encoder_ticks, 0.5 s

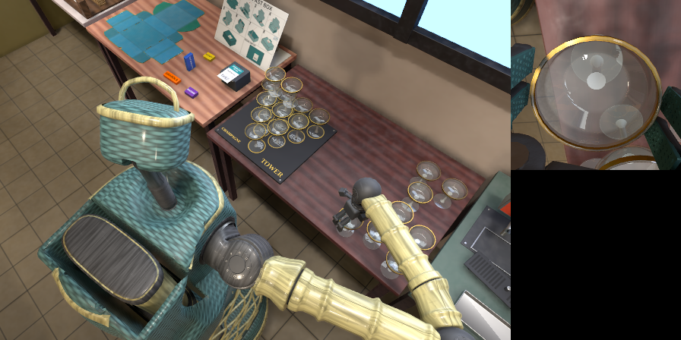R joints 122 84 47 135 85 80 -9, 482 -393 98, -1 1 -100, 86 -51 -1, 106. Torso joints 568. Base. Camera -116 -419 1279, 42 33 -85, 57 -82 -3
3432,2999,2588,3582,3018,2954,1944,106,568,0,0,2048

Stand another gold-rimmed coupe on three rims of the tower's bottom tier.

3433,2998,2587,3583,3017,2956,1946,81,568,0,0,2048
